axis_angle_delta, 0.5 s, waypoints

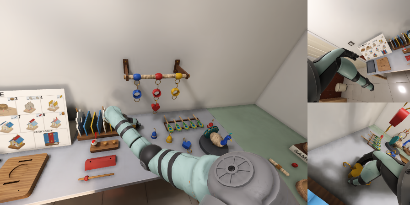R 582 -337 21, 23 -11 -97, -44 -90 0, 49, tips 13 9 105, 18 69 106, 3 71 105. L 392 201 634, 0 0 -100, -100 0 0, 81, tips 13 10 103, 18 -89 104, 3 -89 105. Base. Head -41 31. Camera 120 -59 601, 58 -57 -58, -66 -75 7

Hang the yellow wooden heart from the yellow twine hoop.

right position: 0.0 0.0 -0.2; gripper: 2.6; thumb: 0.0 1.2 -0.1; index: 0.0 -1.0 -0.1; middle: 0.0 -0.7 -0.1
left position: 0.0 0.0 0.0; rotation: 0.18 -0.95 0.25 0.1
base: 0.0 0.0 0.1
head: 0.1 0.0
